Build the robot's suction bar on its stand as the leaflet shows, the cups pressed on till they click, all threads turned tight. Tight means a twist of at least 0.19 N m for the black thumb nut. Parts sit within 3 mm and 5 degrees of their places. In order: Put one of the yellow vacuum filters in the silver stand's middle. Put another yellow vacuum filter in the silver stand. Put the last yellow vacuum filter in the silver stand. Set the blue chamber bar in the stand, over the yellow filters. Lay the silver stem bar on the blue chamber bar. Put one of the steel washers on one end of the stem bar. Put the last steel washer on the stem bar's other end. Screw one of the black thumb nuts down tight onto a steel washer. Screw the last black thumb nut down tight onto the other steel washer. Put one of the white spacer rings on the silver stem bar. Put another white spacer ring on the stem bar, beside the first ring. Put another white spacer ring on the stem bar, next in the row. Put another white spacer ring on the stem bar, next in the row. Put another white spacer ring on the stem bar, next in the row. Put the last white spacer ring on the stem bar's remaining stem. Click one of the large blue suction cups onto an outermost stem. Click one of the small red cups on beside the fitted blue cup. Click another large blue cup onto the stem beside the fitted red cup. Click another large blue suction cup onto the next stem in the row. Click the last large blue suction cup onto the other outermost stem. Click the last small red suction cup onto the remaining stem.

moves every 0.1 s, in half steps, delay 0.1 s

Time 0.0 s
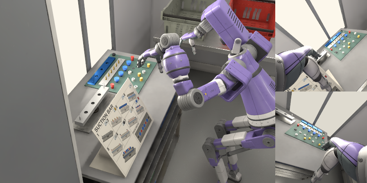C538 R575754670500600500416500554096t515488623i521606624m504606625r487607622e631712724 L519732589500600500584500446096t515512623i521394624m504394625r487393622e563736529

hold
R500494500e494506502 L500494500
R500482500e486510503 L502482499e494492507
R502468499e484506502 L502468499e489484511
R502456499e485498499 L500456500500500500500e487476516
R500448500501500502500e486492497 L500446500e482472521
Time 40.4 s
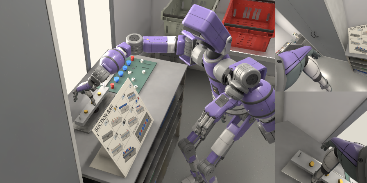C538 R430780579500600500406500534095t515493624i524601625m506604625r490541566e497723632 L570705456500600500587500550096t515512623i521394624m504394625r487393622e632718466

R505504569t500511500i500489500m500488500
R507504587t500503500i500496500m500489500
R508504599t500502500i500496500m500495500e523496588
R509504606t500502500i500501500m500501500e527494587
R509506609t500507500i500499500m500500499e535496589
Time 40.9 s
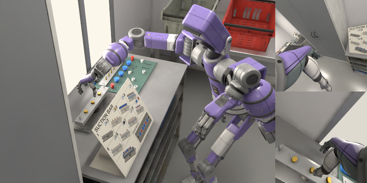C538 R432781600500600500406500534067t515506625i524588626m506588625r490541566e500723649 L570705456500600500587500550096t515512623i521394624m504394625r487393622e632718466

R509506606t500501500i500499500m500498500e536498579
R509506609t500501500
R508504604t500506500i500495500m500495500r500500498
R506504606t500498500i500499500m500499500r500500501
R508504610
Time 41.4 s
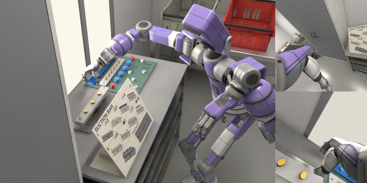C538 R435782629500600500406500534058t515512625i524585626m506585625r490541565e511722671 L570705456500600500587500550096t515512623i521394624m504394625r487393622e633718466

R509506606
R509506606
R508504607
R509504609
R509506606
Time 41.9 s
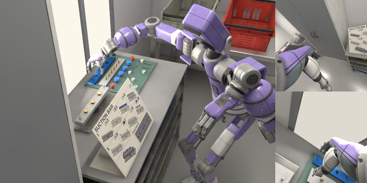C538 R437784658500600500406500534063t515507625i524586626m506586625r490541566e524723686 L570705456500600500587500550096t515512623i521394624m504394625r487393622e633718466

R509504606
R509504609
R508506604
R508514607
R507524596
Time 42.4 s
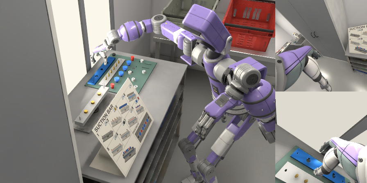C538 R439785686500600500406500534064t515507625i524586626m506586625r490541566e534722693 L570705456500600500587500550096t515512623i521394624m504394625r487393622e633718466

R506546576
R504560547
R501552523
R500536508
R500520500
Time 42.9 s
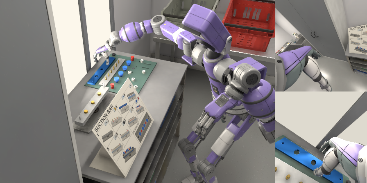C538 R440797701500600500406500534064t515507625i524586626m506586625r490541566e534723693 L570705456500600500587500550096t515512623i521394624m504394625r487393622e633718466

R501512499
hold
hold
hold
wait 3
R500502500500498500500
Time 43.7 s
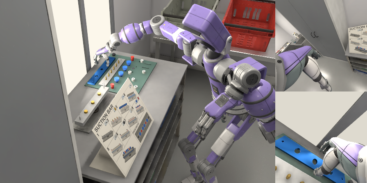C538 R441799701500600500406500534064t515507625i524586626m506586625r490541566e533724693 L570705456500600500587500550096t515512623i521394624m504394625r487393622e633718466

R494512500
R490524499
R491534498
R499538499t500501500i500498500m500497500
R500534500t500504500i500496500m500495500
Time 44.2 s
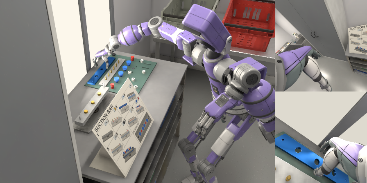C538 R439805701500600500406500533064t515507625i524586626m506586625r490541566e531725691 L570705456500600500587500550096t515512623i521394624m504394625r487393622e633718466

R501528501m500495500
R500518500i500496500m500495500
Rt500503500i500495500m500495500
Rt500504500i500501500m500495500
Rm500495500
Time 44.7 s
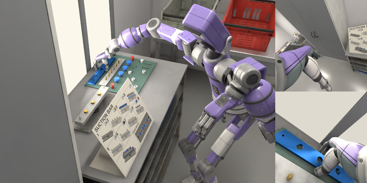C538 R439810701500600500406500533054t515511625i524581626m506579625r490541566e528727689 L570705456500600500587500550096t515512623i521394624m504394625r487393622e633718466

Rt500504500m500495500
Rt500504500m500495500
Rt500499500
Rt500505499i500498499m500497499r500500499
Rt501517498i499492499m500493498r500500497
Rt502528495i499487499m500488497
Rt502530494i499488499m500487496r500500497
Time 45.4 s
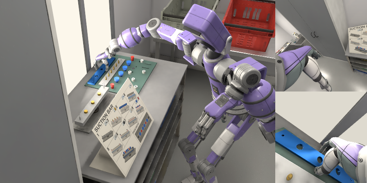C538 R439810701500600500406500533048t515513624i523578625m506576625r490541564e528727689 L570705456500600500587500550096t515512623i521394624m504394625r487393622e633718466

Rt502530493i499489498m500483495r500500497
Rt502530493i499489498m499482495r500500497
Rr500500497
R500498500r500500497
R499482501
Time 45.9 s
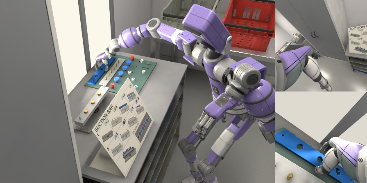C538 R439810701500600500406500533046t515515624i523576625m506576625r490541560e528727689 L570705456500600500587500550096t515512623i521394624m504394625r487393622e633718466

R499460501r500501497
R499430499
R500408494
R501398484r500501499
R500400470
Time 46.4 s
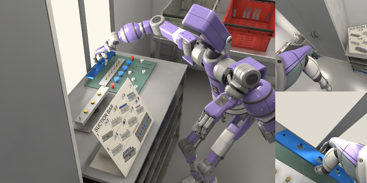C538 R439794700500600500406500533046t516515624i523576625m506576626r490542556e533724693 L570705456500600500587500550096t515512623i521394624m504394625r487393622e633718466

R499418442
R499442418
R498466401
R498482393
R498494393
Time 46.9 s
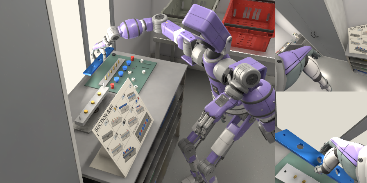C538 R439779681500600500406500533046t516515624i523576625m506576626r490542556e535721694 L570705456500600500587500550096t515512623i521394624m504394625r487393622e633718466

R499496391
R498496393t500530493r499501500
R499496391500502500500
R499494394e454504464
R499494394e454502458
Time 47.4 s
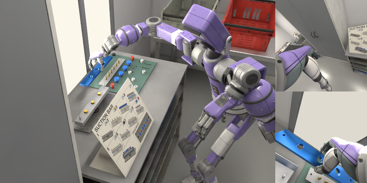C538 R438778652500600500406500534046t515515624i523576625m506576626r489543556e526723687 L570705456500600500587500550096t515512623i521394624m504394625r487393622e633718466

R498492393e451498453
R499496394
R499492391
R499494394
R499494391
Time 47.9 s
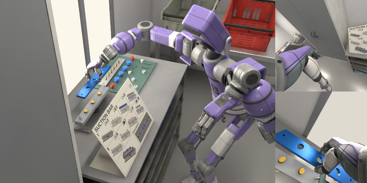C538 R438778624500600500406500534046t515515624i523576625m506576626r489543556e513724674 L570705456500600500587500550096t515512623i521394624m504394625r487393622e632718466

R499496394
R500502402
R499510415
R500516449
R502518480
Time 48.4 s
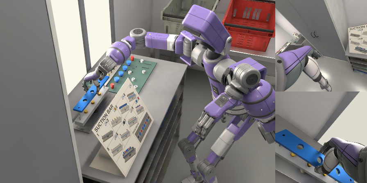C538 R438779598500600500406500534046t515515624i523576625m506576626r489543556e502726655 L570705456500600500587500550096t515512623i521394624m504394625r487393622e632718466

R500514497e500500497
R499508499e500496497
hold
hold
hold
